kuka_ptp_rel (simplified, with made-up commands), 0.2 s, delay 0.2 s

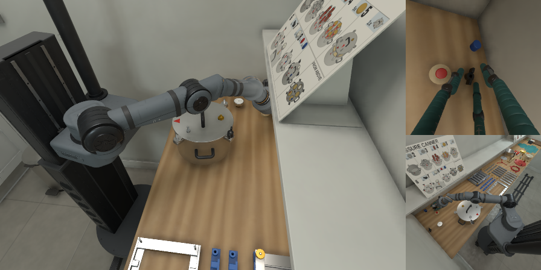R joints 29 -78 83 28 -6 29 81, 676 467 30, 46 52 -72, 47 54 69, 50. Torso joints 714. Base. Camera 626 -389 712, -26 65 -72, 94 34 -4

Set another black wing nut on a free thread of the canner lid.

PTP_REL {A1 -0.47, A2 0.58, A3 0.23, A4 -0.13, A5 0.22, A6 -0.09, A7 -0.24}
GRIP(19.9)
